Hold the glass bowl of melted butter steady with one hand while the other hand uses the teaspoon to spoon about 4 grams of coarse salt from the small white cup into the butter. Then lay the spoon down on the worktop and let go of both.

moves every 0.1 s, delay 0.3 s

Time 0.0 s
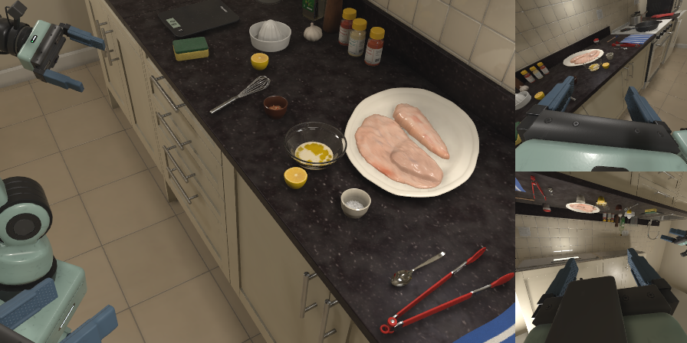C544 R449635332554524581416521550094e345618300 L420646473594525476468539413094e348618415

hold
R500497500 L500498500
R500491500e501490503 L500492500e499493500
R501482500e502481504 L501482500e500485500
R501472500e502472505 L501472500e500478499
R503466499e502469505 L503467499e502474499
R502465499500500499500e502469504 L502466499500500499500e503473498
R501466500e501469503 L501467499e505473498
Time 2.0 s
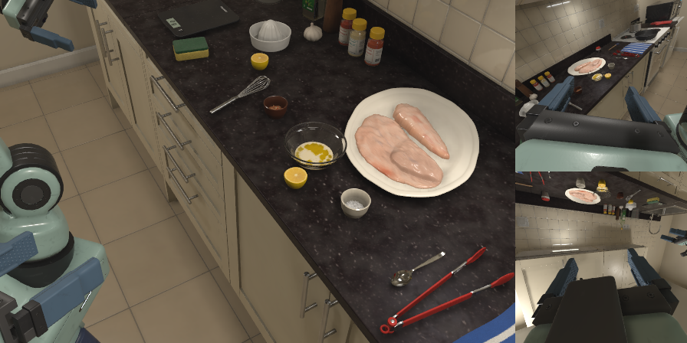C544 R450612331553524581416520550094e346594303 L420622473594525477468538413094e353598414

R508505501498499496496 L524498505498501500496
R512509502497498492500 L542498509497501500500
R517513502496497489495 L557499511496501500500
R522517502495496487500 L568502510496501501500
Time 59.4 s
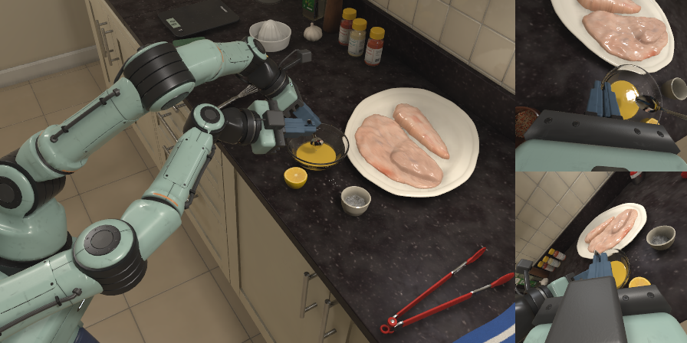C544 R531669451589532533516546413001e447657364 L536690479566575495510484402005e463618422

R532491446513494511500e517505448
R535501442514494512500e515512448
R536509441514494511500e512517452
R535516442513494511500e509519458
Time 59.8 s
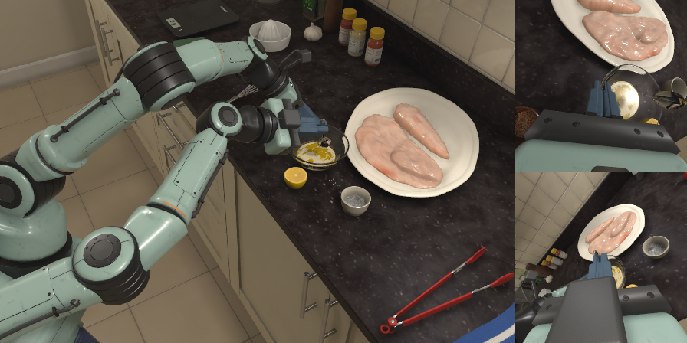C544 R536664443583538540517552416001e450654356 L536690479566575495510484402005e463618422

R534520445513494510500
R528519454511495509500
R521515465508497507500
R512509479505498504500
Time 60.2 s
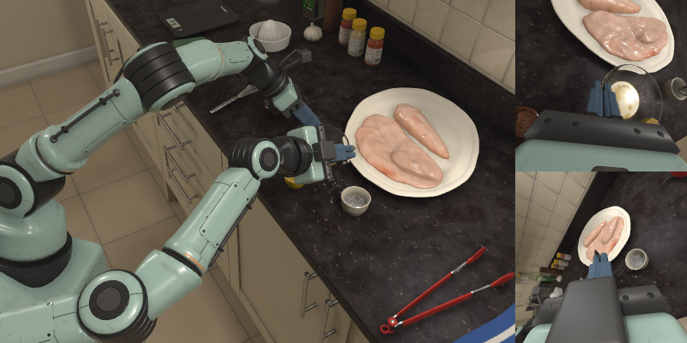C544 R547665425575541551515565426001e455658340 L536690479566575495510484402005e463618422

R506505490
hold
hold
hold
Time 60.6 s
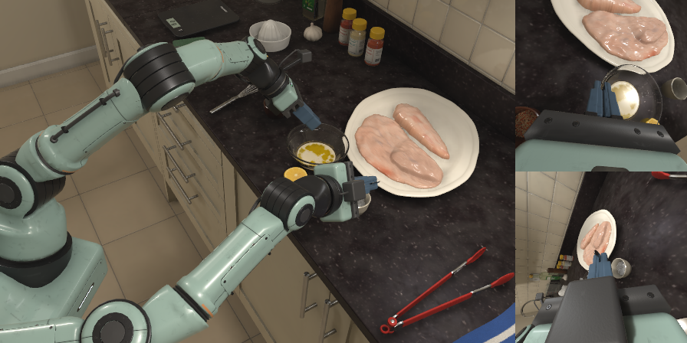C544 R554670412569542559512574434001e456663334 L536690479566575495510484402005e463618422

hold
R500504500499500500500
R500509501498500500500
R500518501496500499500
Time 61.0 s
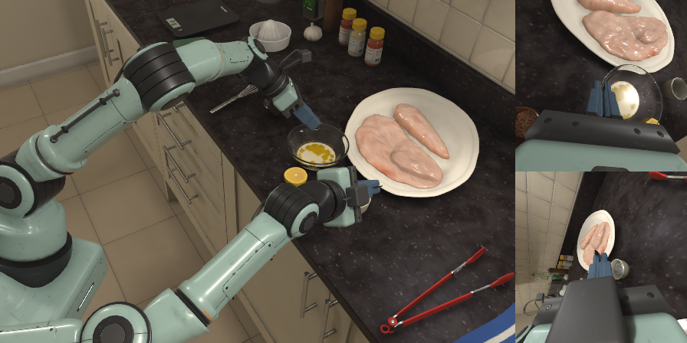C544 R555671411569541560512575434001e456663333 L536690479566575495510484402005e463618422

R500524502495500499500
R500526502
R500524501497500500500
R500521500501500500500
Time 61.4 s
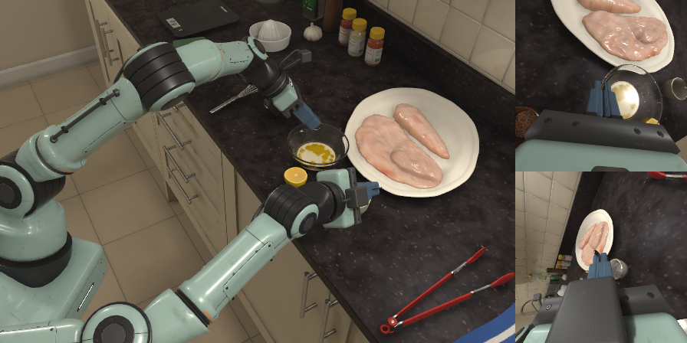C544 R555673412569542559512573433001e456664334 L536690479566575495510484402005e463618422

R500518498505500501500
R501516497511500502500
R501514497517500503500
R501514498521500503500
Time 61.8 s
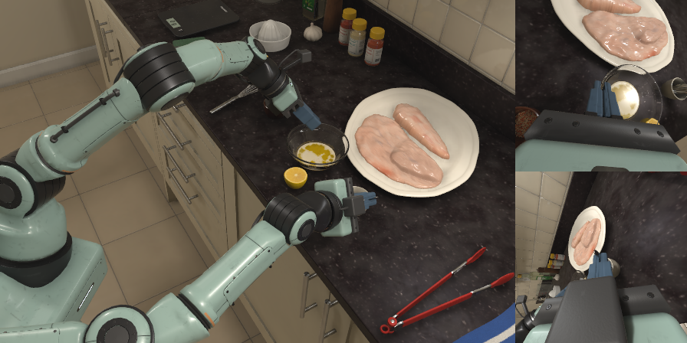C544 R555681412569544557513571431001e456667334 L536690479566575495510484402005e463618422

R500514500521500503500e496533492
R500510501516500503500
R500506501511500502500
R500501499509500502500
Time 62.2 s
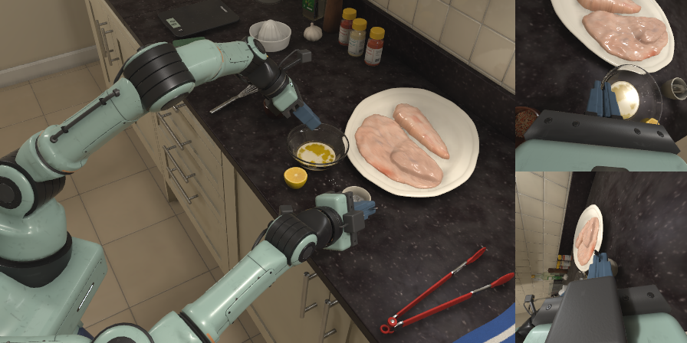C544 R555685411568536563511581442001e455674330 L536690479566575495510484402005e463618422

R500499497510500502500
R500496496513500502500
R501494495516500502500
R501490494518500503500
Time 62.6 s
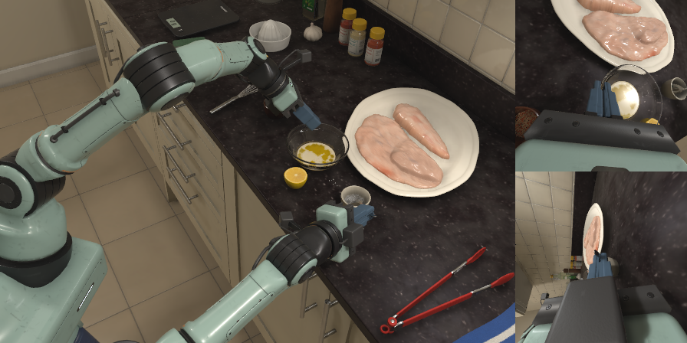C544 R555688411568527568509589456001e454681329 L536690479566575495510484402005e463618422

R502486491518500503500
R502485491514500502500
R501487492509500501500
R500491496505500500500
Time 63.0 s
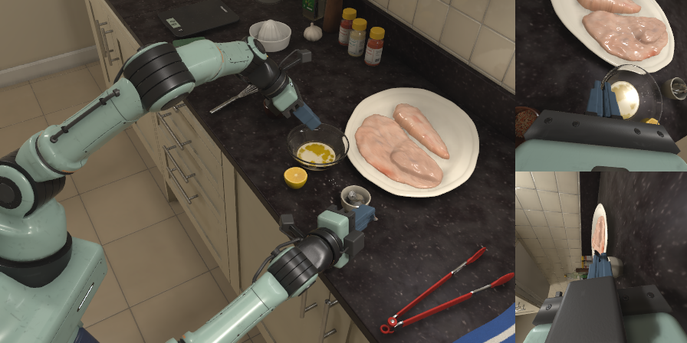C544 R555686410567518572507595470001e453685328 L536690479566575495510484402005e463618422

R500496498
hold
hold
hold
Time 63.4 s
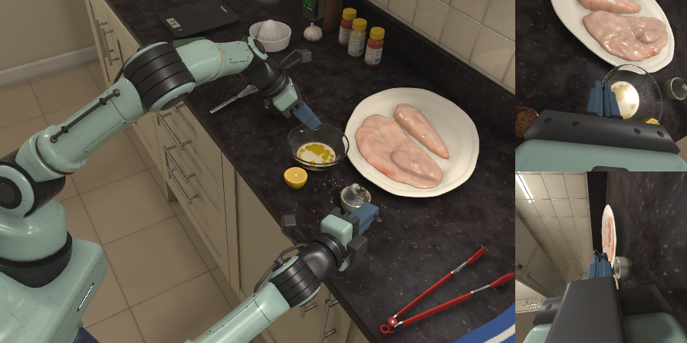C544 R556682408567510574505598482001e453687326 L536690479566575495510484402005e463618422

hold
hold
R496499503500503501500
R491498507500506501500e500500490
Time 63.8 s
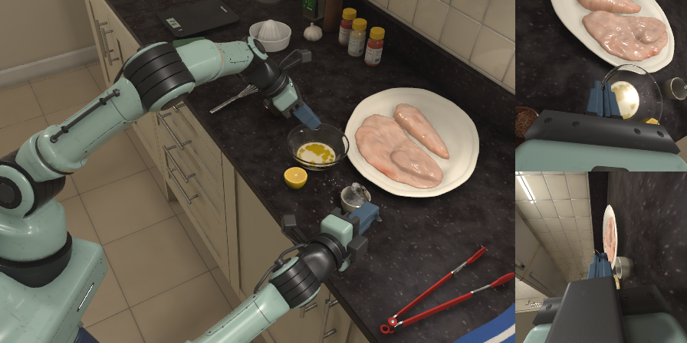C544 R556682407567509574505598483001e453687326 L536690479566575495510484402005e463618422

R485497511500509500500e498508492
R483495514500510500500e494519502
R483494514500511499500
R484493512501512500500
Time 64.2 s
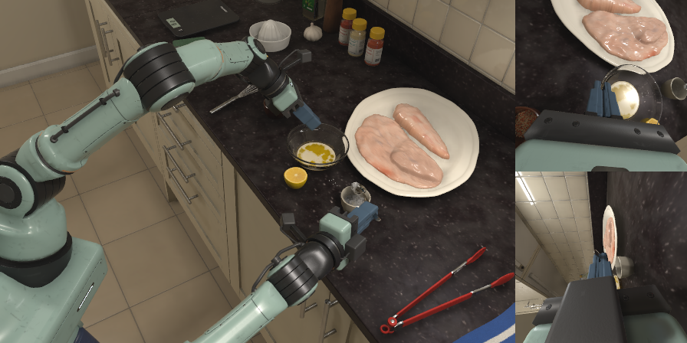C544 R555682408569510572504598483001e453687325 L536690479566575495510484402005e463618422

R481493515500515499500e489529526
R476492520499519500500e491520528
R470490528497522499500e496505531
R467487534495523499500e502487533
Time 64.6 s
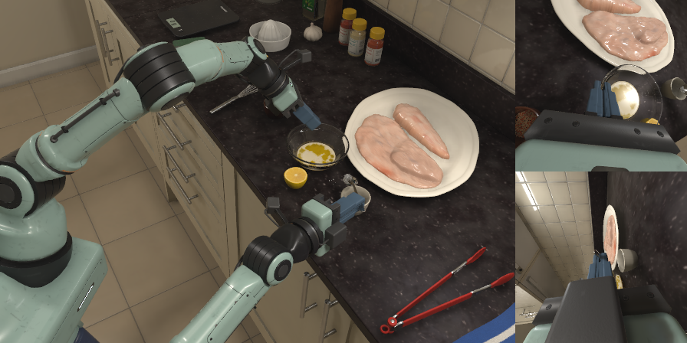C544 R549680413576510564502598482001e451694327 L536690479566575495510484402005e463618422

R465487539491522498500e507469537
R466488543487521498500e509453544
R469490542484518498500e507444546
R475491538482514499500e502442546
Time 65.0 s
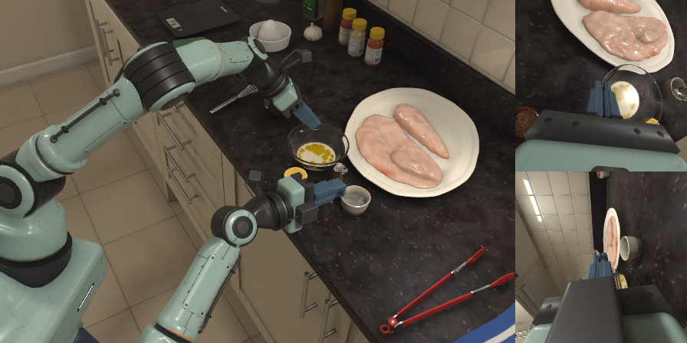C544 R541678421587512547498598479001e449697336 L536690479566575495510484402005e463618422

R484491530480507498500e500447535
R491491523479500498500e498457523
R498491518477494498500e499467513
R502493515477491499500
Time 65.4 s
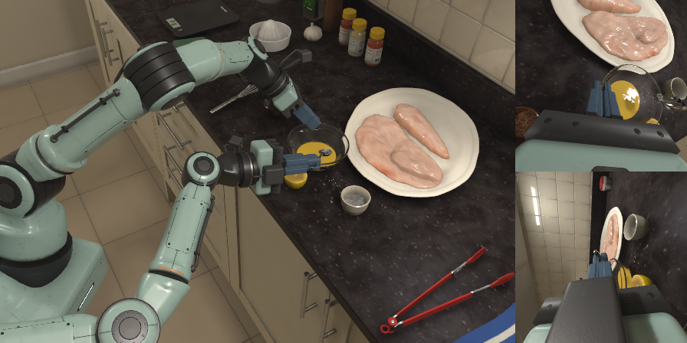C544 R531675434595516526494593465001e451682349 L536690479566575495510484402005e463618422

R502494515476490499500
R502494516476489498500
R501495517476489498500
R501495518477489498500
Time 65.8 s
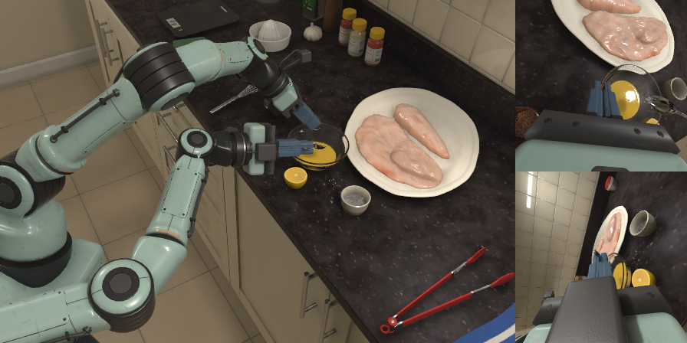C544 R529672441595520524497583444001e451670356 L536690479566575495510484402005e463618422

R501497518478490499500
R501497517479490499500
R501497515481491500500
R502496511485492501500
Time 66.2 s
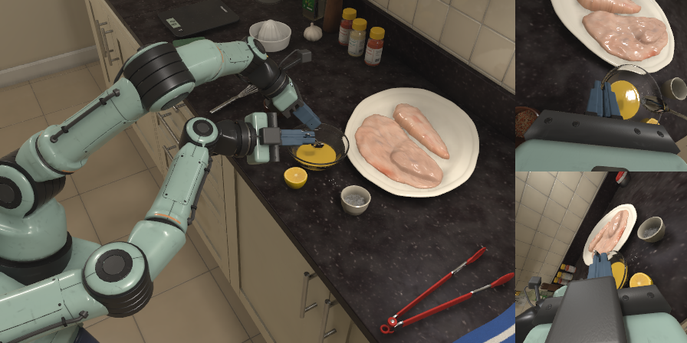C544 R530671446592525529506565424001e450664359 L536690479566575495510484402005e463618422

R503493502493496502500
R503490492501501503500
R503486480509507504500e506498487
R502483471514512504500e509500481
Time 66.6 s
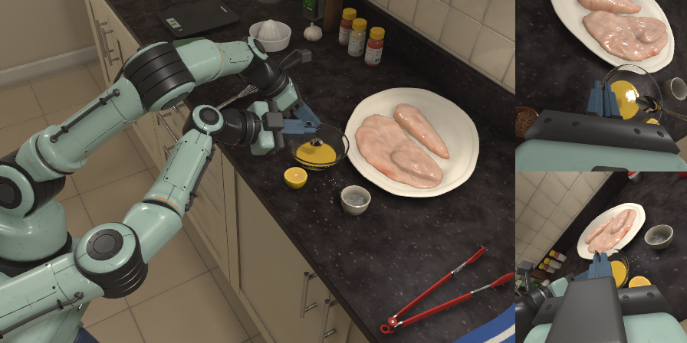C544 R530670451589531532514548413001e447659364 L536690479566575495510484402005e463618422

R502486464517515505500
R503492458519517505500 L500500500500500500525
R504499454520517505500
R505505452520517505500 L500501500500500500520
